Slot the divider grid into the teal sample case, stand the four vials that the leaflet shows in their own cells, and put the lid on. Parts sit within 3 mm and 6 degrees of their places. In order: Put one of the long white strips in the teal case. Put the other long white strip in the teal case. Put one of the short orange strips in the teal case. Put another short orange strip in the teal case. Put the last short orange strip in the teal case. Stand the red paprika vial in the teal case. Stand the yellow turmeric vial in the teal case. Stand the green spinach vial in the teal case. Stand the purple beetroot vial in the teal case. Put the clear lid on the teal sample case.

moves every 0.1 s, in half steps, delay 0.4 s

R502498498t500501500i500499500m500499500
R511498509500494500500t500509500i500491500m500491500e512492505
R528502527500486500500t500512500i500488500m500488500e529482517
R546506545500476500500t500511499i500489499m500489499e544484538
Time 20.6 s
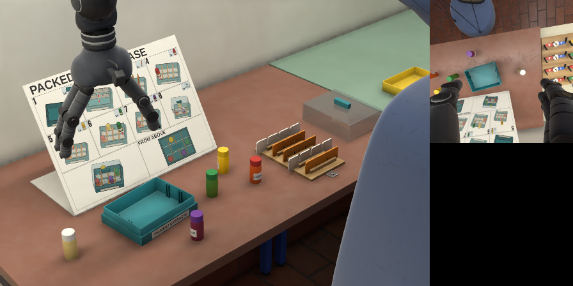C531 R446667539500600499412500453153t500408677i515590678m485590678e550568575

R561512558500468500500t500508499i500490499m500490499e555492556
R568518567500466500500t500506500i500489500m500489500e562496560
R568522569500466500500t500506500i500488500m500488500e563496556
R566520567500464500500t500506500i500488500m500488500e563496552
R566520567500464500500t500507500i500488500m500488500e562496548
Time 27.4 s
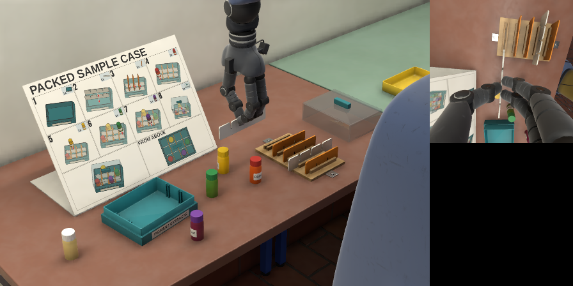C531 R510697613501600500569500427000t500490676i515509677m485509677e612570619

R417506426500496502500
R417508426500496502500
R417512426500496502500
R417518426e412522455
R421526428502496500500
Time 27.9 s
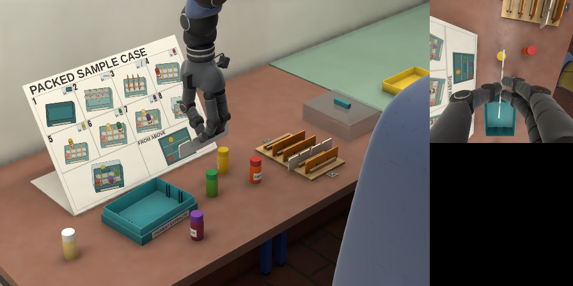C531 R487697593501600500571499429000t500490676i515509677m485509677e588571610

R426532433
R445536448500498502500
R467534469500498502500
R487520487
hold
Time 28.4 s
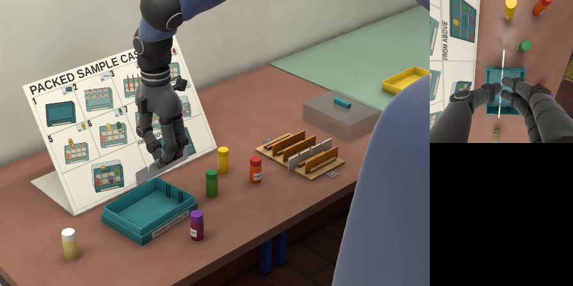C531 R465702573501600500573499432000t500490676i515509677m485509677e565576597

hold
R502496498500500502500
R500498498
R500502500
R502508500500500502500
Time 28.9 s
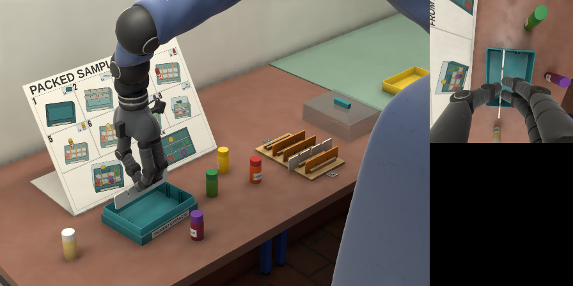C531 R456709565501600500574499433000t500490676i515509677m485509677e555582593

R502512498
R502514498
R502518498502500502500
R500522498
R500524496
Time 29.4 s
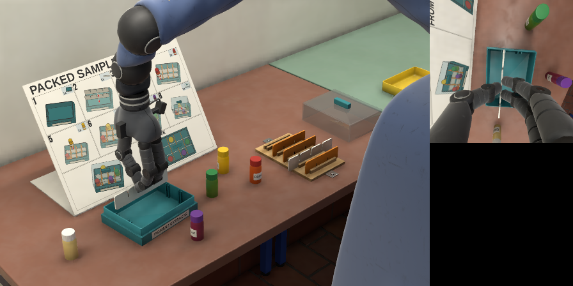C531 R456710566500600500574500433000t500490676i515509677m485509677e556583594

R500526496
R500526498
R500522498
R500512498
hold
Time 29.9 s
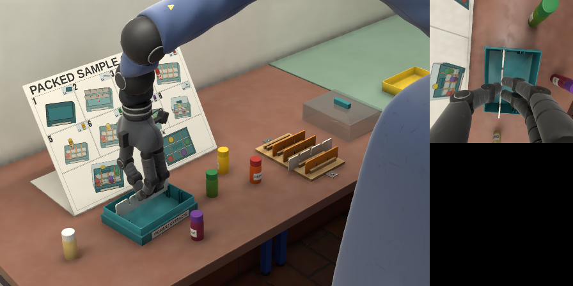C531 R456716566499600500574501433000t500490676i515509677m485509677e555587595

hold
hold
hold
Rt500509496i500492497m500492497
Rt500499500i500499500m500499500
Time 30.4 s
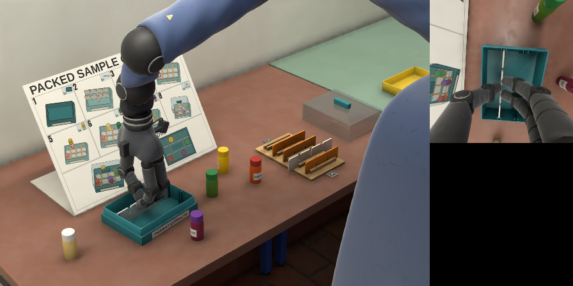C531 R456721565498600500574501433000t500490676i515509677m485509677e554590596

Rt500499500i500501500m500501500
Rt500498500i500503500m500503500
Rt500498500
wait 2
Ri500502500m500502500
R502484498t500499500
R506458501m500502500e511472493
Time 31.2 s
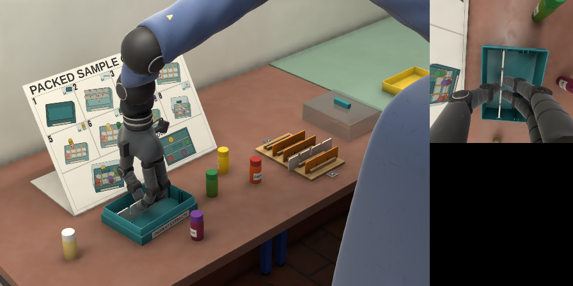C531 R456721565498600500574501433003t500487676i515512678m485512678e554590596

R525442510t500499500
R556444526500502500500
R583456538500504500500
R594468545500504498500
R596476547500504498500e586476547
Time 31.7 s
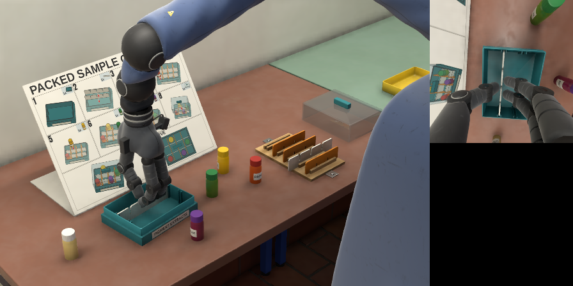C531 R457717566498600500574501433006t500485676i515514678m485514678e555587596

R596482547e588480545
R596486545498504498500e588486543
R596488545e588490541
R594490545500504498500e589492537
R594494545500504498500e589494533
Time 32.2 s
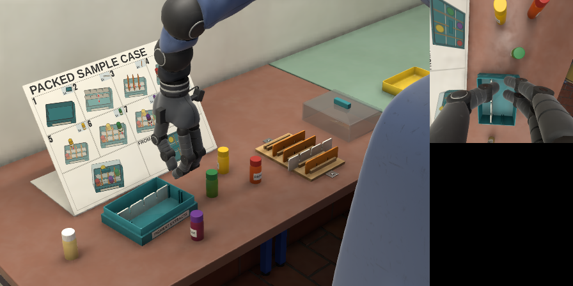C531 R478706576498600501572502431007t500485676i515514678m485514678e576577606

R594496545e591496531
R594496547498504498500e594498527
R594498545
R596500545500504498500
R594502545500504498500e593506519
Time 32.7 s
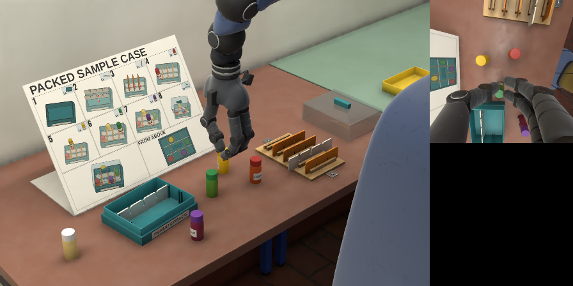C531 R504704590498600501570502428007t500485676i515514678m485514678e602573617

R594506545500504498500e591506515
R594512545e591512513
R590518545500504498500e589520513
R575526535e571524513
R550530523500502498500e543524512
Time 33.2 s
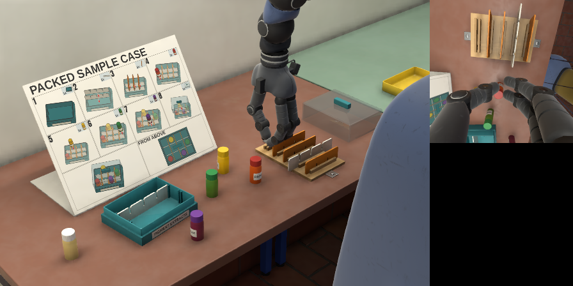C531 R530704603498600500567501426007t500485676i515514678m485514678e629573624

R527526511
hold
hold
hold
hold
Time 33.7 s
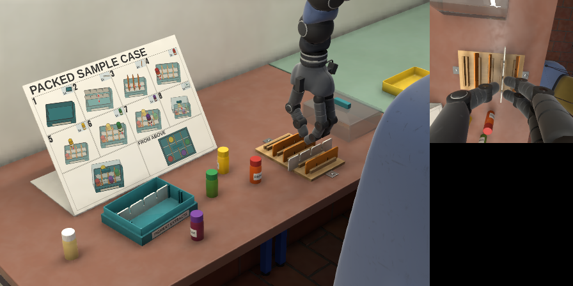C531 R552711614499600499565501424007t500485676i515514678m485514678e650578627

R500514498500502498500
R498528498
R498532498
R500526498
R500514496502500500500
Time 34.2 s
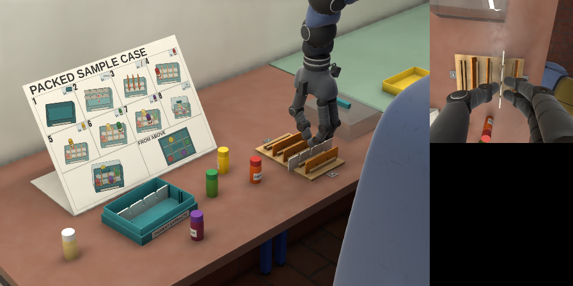C531 R553712615499600500565500424007t500485676i515514678m485514678e651579628

hold
hold
hold
Rt500503500i500496500m500496500
Rt500504500
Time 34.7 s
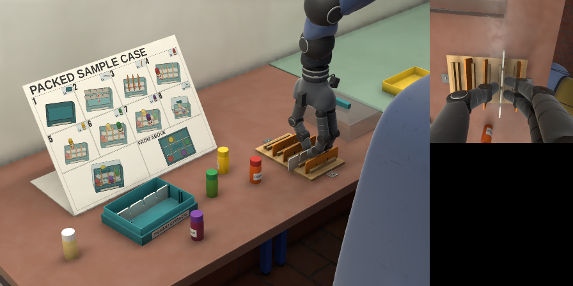C531 R553720615500600500565500424007t500485676i515514678m485514678e648583630

Ri500496500m500496500
Rt500504500i500495500m500495500
Rt500502499i500498499m500498499
Rt500510495i500493496m500493496
Rt500517491i500487494m500487494
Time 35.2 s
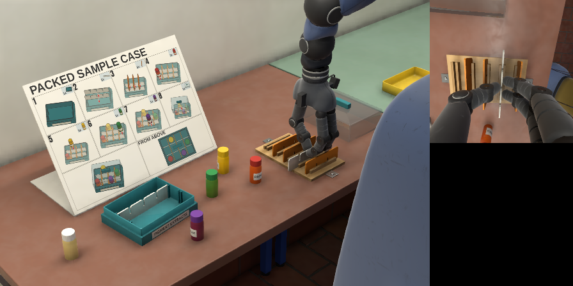C531 R553720615500600500565500424002t500487676i515511678m485511678e648583630

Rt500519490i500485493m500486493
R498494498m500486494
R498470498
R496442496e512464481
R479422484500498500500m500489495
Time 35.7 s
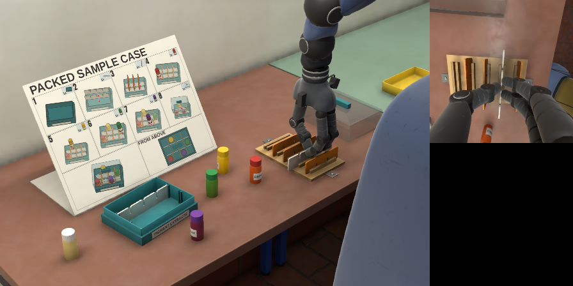C531 R553720615500600500565500424000t500489675i515509677m485509677e648583630

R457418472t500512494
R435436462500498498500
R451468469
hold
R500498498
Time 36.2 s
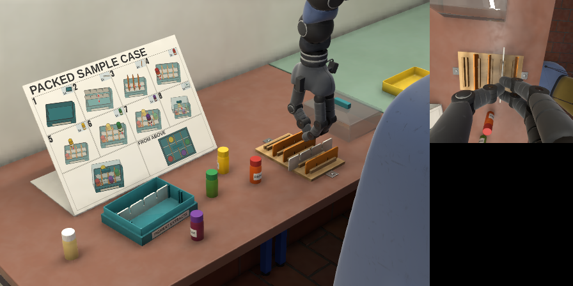C531 R550707613500600500565501424000t500495673i515505675m485505675e649576626

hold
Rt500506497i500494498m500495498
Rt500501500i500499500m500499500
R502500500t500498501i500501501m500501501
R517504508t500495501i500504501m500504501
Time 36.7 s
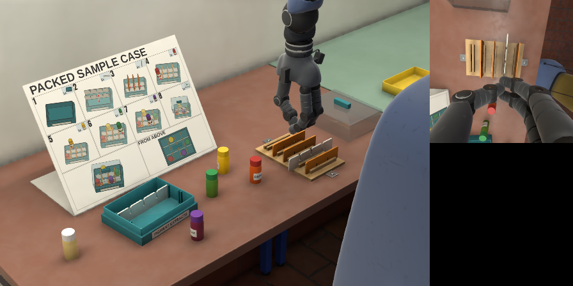C531 R543701608500600500566500425000t500495673i515505675m485505675e641571624

R531514515t500491502i500508501m500508501
R540530522500502500500t500489503i500510502m500510502
R540542522i500507501
R529540517t500496501
R517530508t500499500i500501500m500501500e513518509
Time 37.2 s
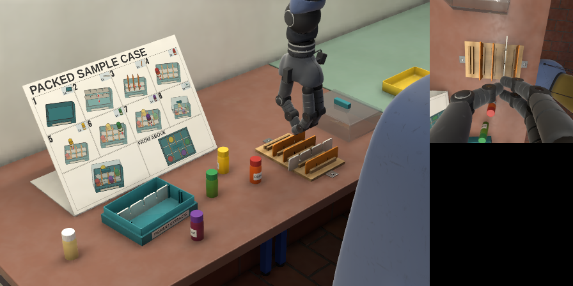C531 R545702610500600500566500425000t500491674i515508677m485508677e643572624

R506512501t500501500
R500500498t500501500
hold
R500498498
hold
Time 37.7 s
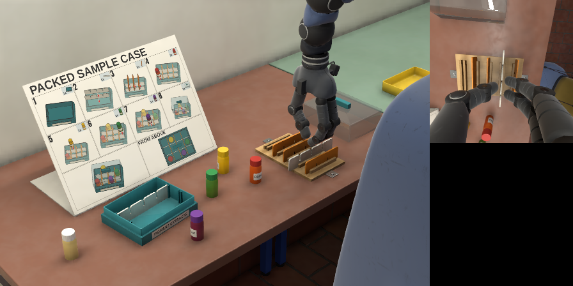C531 R553712615500600500565500424011t500482677i515516678m485516678e650579628

hold
R500508498
R500526498500502502500
R500534498
R500534498
R500520498
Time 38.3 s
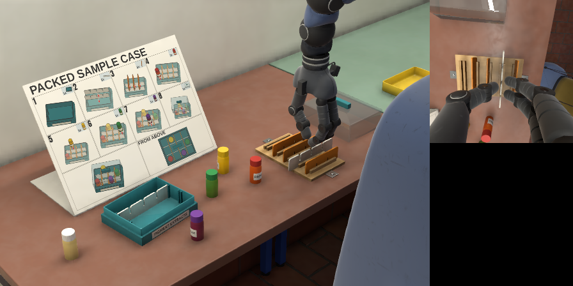C531 R553712615501600500565500424010t500483677i515516678m485516678e650579628

hold
hold
hold
Rt500502500i500498500m500498500
Rt500505500i500495500m500495500
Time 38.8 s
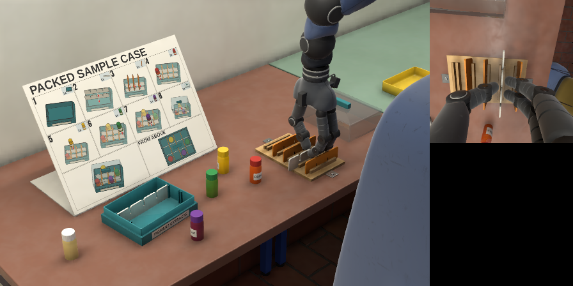C531 R553720615500600500564500424010t500483677i515516678m485516678e649584630

Rt500505500m500495500
Rt500505500i500495500m500495500
Rt500505500i500495500m500494500
Rt500502499i500499499m500498499
Rt500509495i500493496m500493496
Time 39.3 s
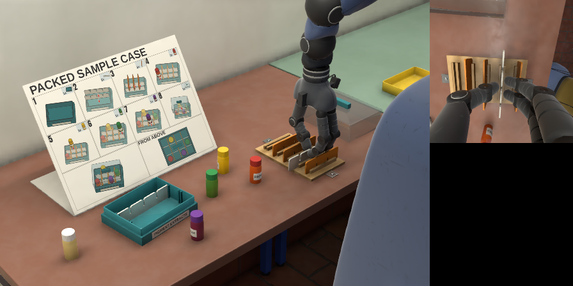C531 R553720615500600500564500424007t500485677i515514678m485514678e649584630

Rt500517491i500487494m500487493
Rt500520489i500485493m500484492
Rt500519490m500485493
hold
hold
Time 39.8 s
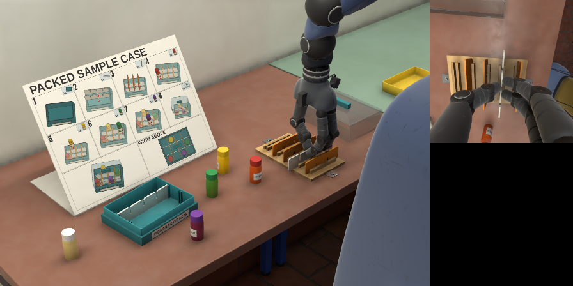C531 R553720615500600500564500424000t500489677i515510678m485510678e649584630

R498478496
R498450496e511470485
R485426489500498500500e502456478
R464416476e484454476
R439428462500498498500e454460479
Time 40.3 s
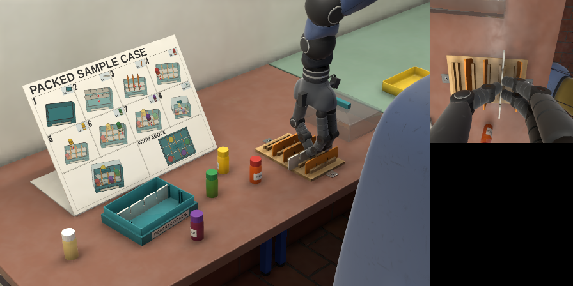C531 R553719615500600500565500424000t500490676i515510677m485509677e649584630

R420450450500496498500e427472485
R409468445e411480485
R405478443500496500500e407486485
R407484441e407494485
R405488441500496502500e407498485
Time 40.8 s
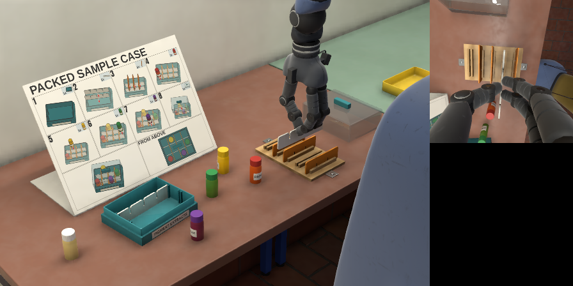C531 R544701609500600500566500425000t500490676i515510677m485509677e645573625

R405492439e405502481
R405494439500496502500e404504477
R405500441500496500500e404510475
R403502440500496502500e404512473
R405506441500496502500e407514469
